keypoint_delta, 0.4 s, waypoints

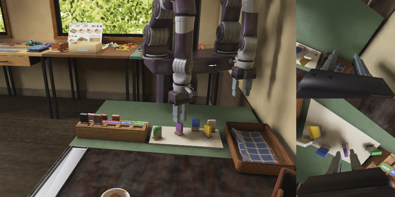R 132 440 915, 0 100 0, -83 0 -55, 28. L 424 379 1053, 0 100 0, 99 0 16, 50. Base. Camera 525, 0 36 93, 100 0 0

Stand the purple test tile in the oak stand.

R499530500499501499500501499 L500500500 B500500500
